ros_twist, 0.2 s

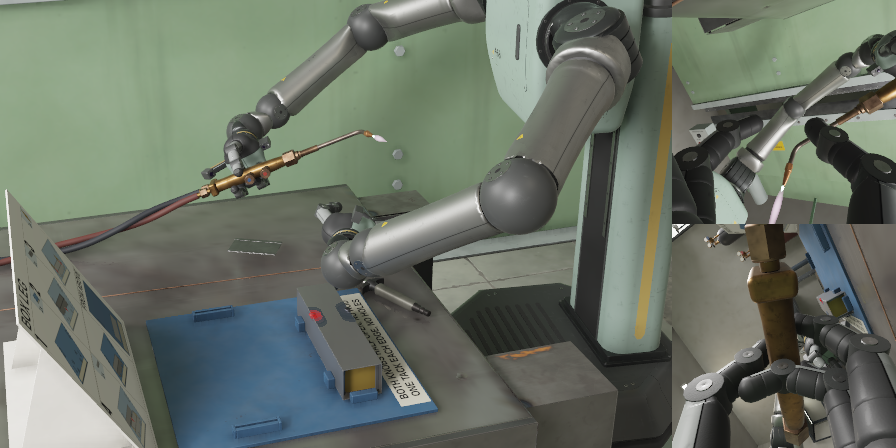R 600 -118 595, 10 100 -2, -42 2 -91, 0, tips 0 -16 147, 23 13 146, 0 -20 106, -23 16 147. L 420 39 575, -20 -98 -8, 91 -22 35, 33, tips 0 26 145, 23 -102 129, 0 -25 146, -23 -103 129. Base. Camera 697 1677 1330, -14 -90 -42, -99 16 -1

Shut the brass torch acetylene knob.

right_twist: {linear: {x: 0.000, y: 0.000, z: 0.000}, angular: {x: 0.00, y: 0.00, z: 0.00}}
right_gripper: {position: 0.000}
right_thumb: {thumb_x: 0.000, thumb_y: 0.000, thumb_z: 0.000}
right_index: {index_x: 0.000, index_y: 0.000, index_z: 0.000}
right_middle: {middle_x: 0.000, middle_y: 0.000, middle_z: 0.000}
right_ring: {ring_x: 0.000, ring_y: 0.000, ring_z: 0.000}
left_twist: {linear: {x: 0.231, y: -0.077, z: 0.031}, angular: {x: 0.00, y: 0.00, z: 0.00}}
left_gripper: {position: 0.034}
left_thumb: {thumb_x: 0.000, thumb_y: 0.000, thumb_z: 0.000}
left_index: {index_x: 0.000, index_y: 0.000, index_z: 0.000}
left_middle: {middle_x: 0.000, middle_y: 0.000, middle_z: 0.000}
left_ring: {ring_x: 0.000, ring_y: 0.000, ring_z: 0.000}
cmd_vel: {linear: {x: 0.000, y: 0.000}, angular: {z: 0.00}}
